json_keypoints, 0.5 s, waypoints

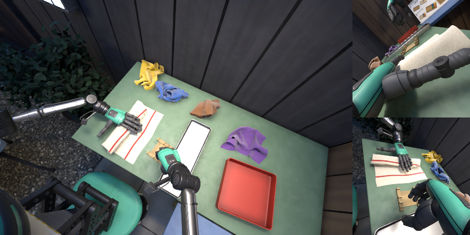R 396 -291 880, -13 12 -98, 70 71 -1, 42, tips 15 18 125, 21 75 126, 4 75 125, -13 76 121, -28 77 109. L 495 -13 731, 2 -37 -93, -4 93 -37, 96, tips 122 -3 33, 27 -143 97, 4 -154 102, -17 -145 97, -39 -124 84. Base. Camera 308 -365 1560, 41 15 -90, 45 -89 5
{"right": {"points": [411.7, -305.9, 998.5, 374.2, -313.3, 880.6, 417.7, -269.1, 880.3], "thumb": [14.7, 18.2, 124.5], "index": [21.0, 75.4, 125.7], "middle": [3.8, 75.0, 125.0], "ring": [-12.6, 75.8, 121.3], "little": [-27.8, 77.5, 109.1]}, "left": {"points": [493.1, 31.7, 842.6, 492.7, 40.8, 709.7, 497.2, -66.7, 752.9], "thumb": [122.3, -3.3, 33.2], "index": [26.9, -143.1, 97.0], "middle": [4.4, -153.7, 101.9], "ring": [-17.4, -145.1, 97.2], "little": [-39.5, -123.8, 83.9]}, "base": [0.0, 0.0, 0.000]}

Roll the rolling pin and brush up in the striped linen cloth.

{"right": {"points": [412.2, -305.9, 998.2, 374.6, -313.3, 880.3, 418.1, -269.2, 880.0], "thumb": [15.0, 18.1, 124.6], "index": [20.9, 75.8, 125.4], "middle": [3.8, 74.5, 125.3], "ring": [-12.5, 75.2, 121.3], "little": [-27.8, 77.6, 109.1]}, "left": {"points": [493.2, 32.8, 842.1, 492.6, 42.0, 709.2, 497.2, -65.6, 752.3], "thumb": [122.3, -3.1, 33.1], "index": [26.9, -143.2, 96.9], "ring": [-17.4, -145.3, 97.0], "little": [-40.0, -122.3, 85.6]}}
